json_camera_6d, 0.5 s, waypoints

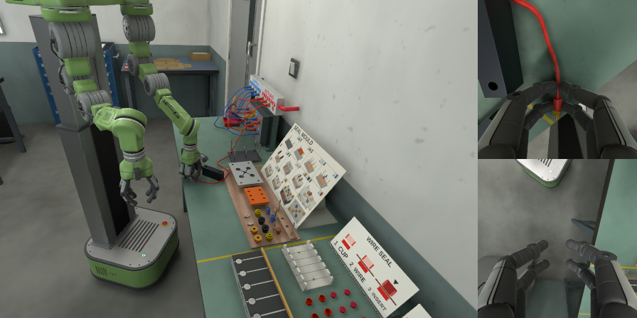R -311 122 870, -6 85 53, 93 -14 33, 27, tips 18 -21 147, 18 21 146, -18 22 146, -18 -21 146. L -218 83 1259, -5 85 52, -51 42 -75, 1, tips 18 10 144, 18 -8 143, -18 -11 144, -18 12 144. Base. Camera 756, 6 -85 -52
{"right": {"position": [-0.311, 0.122, 0.870], "rotation": [-0.352, -0.512, 0.784, 0.934, -0.136, 0.330], "gripper": 0.027, "thumb": [0.018, -0.021, 0.147], "index": [0.018, 0.021, 0.146], "middle": [-0.018, 0.022, 0.146], "ring": [-0.018, -0.021, 0.146]}, "left": {"position": [-0.218, 0.083, 1.259], "rotation": [0.861, 0.303, -0.409, -0.506, 0.424, -0.751], "gripper": 0.001, "thumb": [0.018, 0.010, 0.144], "index": [0.018, -0.008, 0.143], "middle": [-0.018, -0.011, 0.144], "ring": [-0.018, 0.012, 0.144]}, "base": [0.000, 0.000, 0.000]}

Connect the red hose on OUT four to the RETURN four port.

{"right": {"position": [-0.310, 0.122, 0.870], "rotation": [-0.352, -0.512, 0.784, 0.934, -0.135, 0.331], "gripper": 0.026, "thumb": [0.018, -0.022, 0.147], "index": [0.018, 0.022, 0.146], "middle": [-0.018, 0.022, 0.147], "ring": [-0.018, -0.022, 0.147]}, "left": {"position": [-0.212, 0.063, 1.245], "rotation": [0.861, 0.301, -0.410, -0.505, 0.425, -0.751], "gripper": 0.000, "thumb": [0.018, -0.012, 0.132], "index": [0.018, 0.022, 0.124], "middle": [-0.018, 0.023, 0.124], "ring": [-0.018, -0.021, 0.124]}, "base": [0.000, 0.000, 0.000]}
